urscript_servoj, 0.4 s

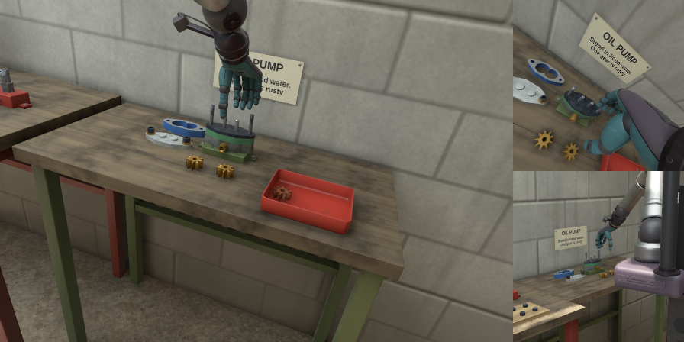R joints 67 43 28 91 10 20 -47, 507 -370 151, 0 0 -100, 98 -20 0, 71, tips 15 4 124, 21 89 126, 5 90 126, -13 90 121, -28 91 108. Torso joints 698. Base. Camera -213 -498 389, 88 6 -47, 14 -98 14
servoj([1.1744, 0.7466, 0.4957, 1.5834, 0.1749, 0.3522, -0.8289])
rq_move(68)
set_thumb([0.015, 0.004, 0.124])
set_index([0.021, 0.089, 0.126])
set_middle([0.005, 0.090, 0.126])
set_ring([-0.013, 0.090, 0.121])
set_little([-0.028, 0.091, 0.108])
set_torso([0.698])
set_base([0.000, 0.000, 0.0000])

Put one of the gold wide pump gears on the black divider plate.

servoj([1.3023, 0.8168, 0.5332, 1.7211, 0.1838, 0.1652, -0.8958])
set_index([0.021, 0.090, 0.126])
set_base([0.000, 0.000, 0.0002])
